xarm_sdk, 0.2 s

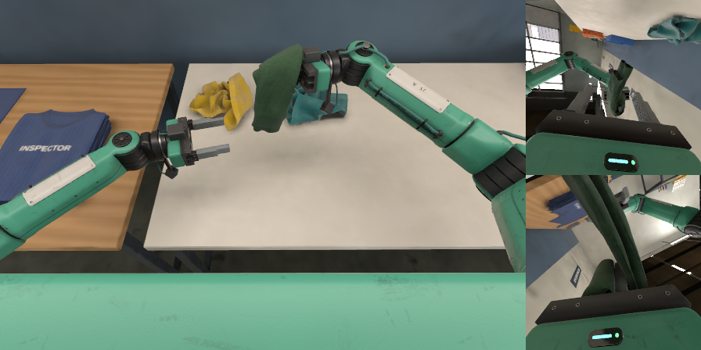R 590 -8 321, -23 97 0, -95 -22 23, 6. L 528 97 209, 23 -97 0, 97 23 0, 75. Base. Head 0 57. Camera 125 0 664, 54 0 -84, 0 -100 0
right.set_servo_cartesian([589.7, -7.9, 320.9, 90.0, 76.8, -166.9])
right.set_gripper_position(50)
left.set_servo_cartesian([528.1, 97.4, 209.2, 167.9, 89.7, 91.3])
left.set_gripper_position(583)
base.move(0.0, 0.0, 0.0)
head.move(-0.1, 57.3)

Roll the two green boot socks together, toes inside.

right.set_servo_cartesian([590.9, -8.5, 324.8, 83.7, 85.5, -173.1])
right.set_gripper_position(44)
left.set_servo_cartesian([528.2, 98.7, 210.3, 145.0, 89.7, 68.5])
